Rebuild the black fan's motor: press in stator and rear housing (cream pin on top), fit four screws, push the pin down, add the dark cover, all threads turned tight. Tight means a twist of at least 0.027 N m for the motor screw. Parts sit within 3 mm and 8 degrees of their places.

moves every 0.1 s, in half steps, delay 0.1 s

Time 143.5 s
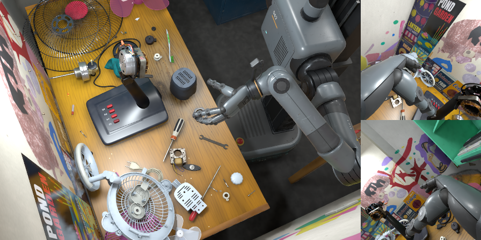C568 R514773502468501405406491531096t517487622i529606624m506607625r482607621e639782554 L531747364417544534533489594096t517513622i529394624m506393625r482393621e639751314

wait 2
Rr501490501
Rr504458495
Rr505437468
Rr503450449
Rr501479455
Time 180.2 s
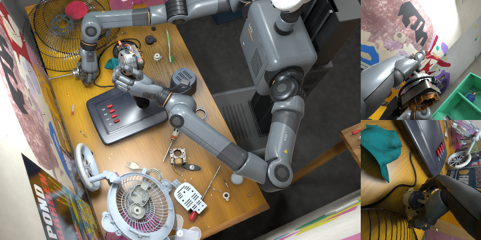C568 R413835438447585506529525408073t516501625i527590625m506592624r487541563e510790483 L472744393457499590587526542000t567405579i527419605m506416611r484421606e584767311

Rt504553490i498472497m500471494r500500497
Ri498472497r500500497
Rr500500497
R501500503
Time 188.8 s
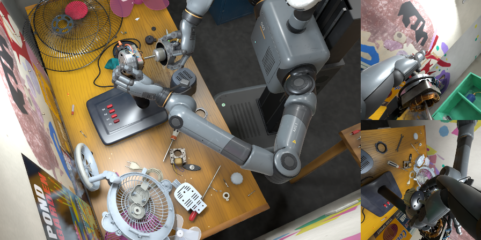C568 R502754411423564493536535413073t516501624i527589625m506592624r486543557e522753509 L472744392457499590587526542000t567405579i527419605m506416611r484421606e589759316

R502498501
R499498502
R498494503500498500500
hold
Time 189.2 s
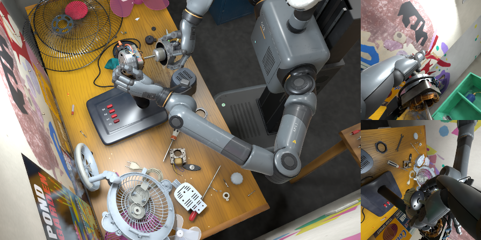C568 R501754411423564493537535414073t516501624i527589625m506592624r486543557e522754509 L472744392457499590587526542000t567405579i527419605m506416611r484421606e589759316

R499494502502498501500
R497496498
R498496496500500500500t505550491i498472497
R497498498
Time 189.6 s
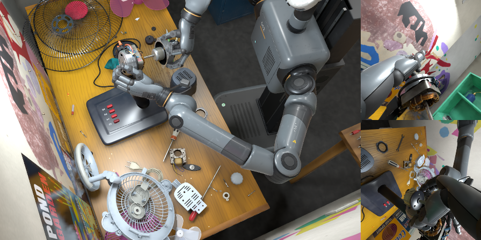C568 R500753411423564493537535414073t517501624i527589625m506592624r486543557e521753509 L472744392457499590587526542000t567405579i527419605m506416611r484421606e589759316

R498496499
R498496499
hold
hold
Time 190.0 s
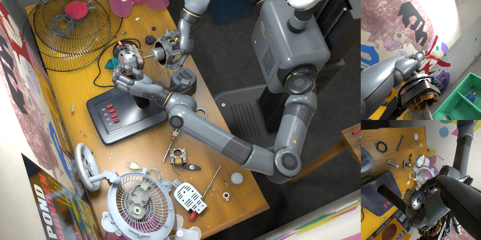C568 R500753411423564492538535414073t518501624i527589625m506592624r486543557e521753509 L473744392457499590587526542000t567405579i527419605m506416611r484421606e589759316

R484494492 L502502504
R470490484 L506502506500498500500
R460488481 L506504506502496501500
R460488481498502499500 L505504503502494501500
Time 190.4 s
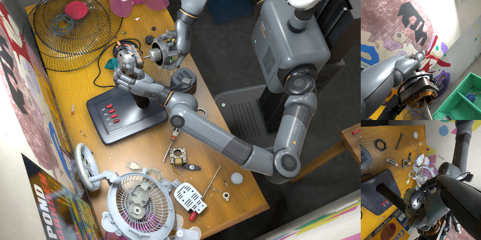C568 R495752408423564492538535414073t518501624i527589625m506591624r486543557e521753506 L473744394455499589586526544000t567405579i527419605m506416611r484421606e589764316

R468488483t502550492i498472497m499472496
R473488486
R477490488500500500500
R478490489
